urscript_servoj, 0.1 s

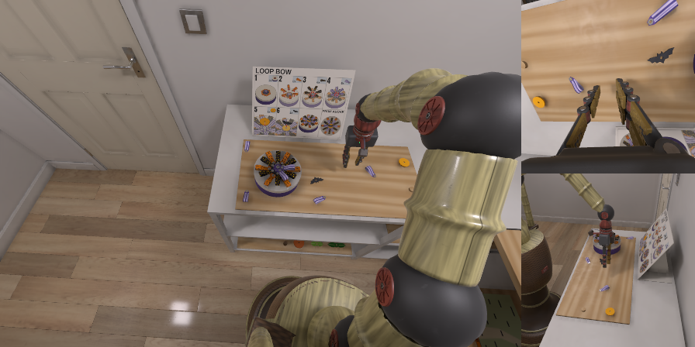R joints -8 24 18 94 -11 43 4, 629 46 103, 4 -13 -99, -21 97 -13, 32. Torso joints 176. Base. Camera 41 216 851, 47 17 -86, 34 -94 0
servoj([-0.1363, 0.4197, 0.3097, 1.6474, -0.1956, 0.7457, 0.0670])
rq_move(193)
set_torso([0.176])
set_base([0.000, 0.000, 0.0000])

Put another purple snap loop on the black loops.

servoj([-0.0351, 0.4865, 0.3001, 1.5964, -0.1182, 0.7320, -0.3793])
set_base([0.000, 0.000, 0.0001])
